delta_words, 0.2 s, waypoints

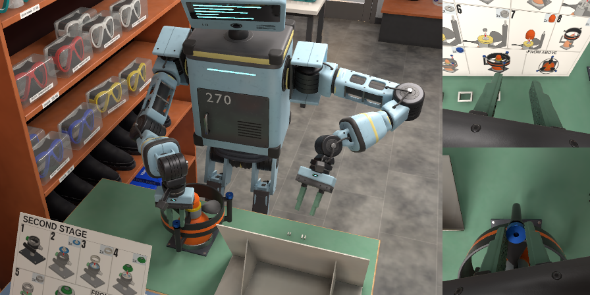R -146 1084 1211, 0 100 -1, -99 0 10, 24. L 250 1059 1239, -36 74 -57, -85 -1 52, 38. Base. Camera 1259, 0 56 83, 100 1 0

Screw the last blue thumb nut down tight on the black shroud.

R down 1 cw 28 close 24 L right 0 B500500500
